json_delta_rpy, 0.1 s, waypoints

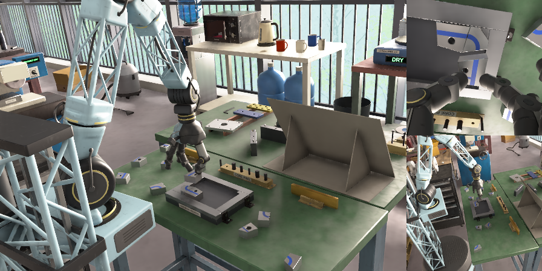R 502 -10 108, 2 -1 -100, 8 100 0, 16, tips 0 -22 176, 30 96 176, 0 18 179, -30 95 177. Camera -524 -843 767, 74 56 -38, 57 -82 -9

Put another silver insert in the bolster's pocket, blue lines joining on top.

{"arm": {"position": {"x": 0.9, "y": -0.6, "z": -12.4}, "rotation": {"roll": 0.4, "pitch": -0.1, "yaw": -0.2}, "grip": 0.01, "thumb": {"thumb_x": 0.0, "thumb_y": 23.9, "thumb_z": -11.0}, "index": {"index_x": 0.0, "index_y": -0.1, "index_z": 0.1}, "middle": {"middle_x": 0.0, "middle_y": -35.8, "middle_z": -18.9}, "ring": {"ring_x": 0.0, "ring_y": -0.1, "ring_z": 0.1}}}
